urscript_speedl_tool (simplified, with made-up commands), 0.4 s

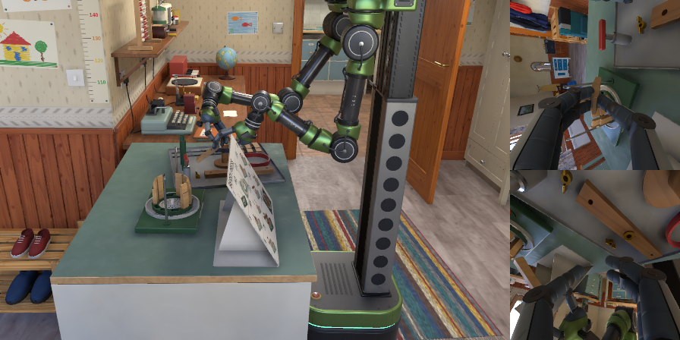R -131 635 1760, 37 80 -48, 57 21 79, 30, tips 0 -24 145, 12 23 146, -12 24 146. L -129 603 1614, -87 50 -8, 50 87 1, 2, tips 0 10 144, 12 -10 146, -12 -9 146. Base. Camera 790, 1 39 92, 100 -2 0

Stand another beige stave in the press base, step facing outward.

right: speedl(in_tool([0.054, 0.159, -0.059, 0.01, 0.36, 0.39]), a=5)
right: rq_move(192)
right: set_thumb([0.000, -0.003, 0.000])
right: set_index([0.000, 0.000, 0.000])
right: set_middle([0.000, 0.000, 0.000])
left: speedl(in_tool([-0.087, -0.114, 0.070, -0.11, -0.65, -1.10]), a=5)
left: rq_move(255)
left: set_thumb([0.000, 0.000, 0.000])
left: set_index([0.000, 0.000, 0.000])
left: set_middle([0.000, 0.001, -0.002])
set_base([0.000, 0.000, 0.000])
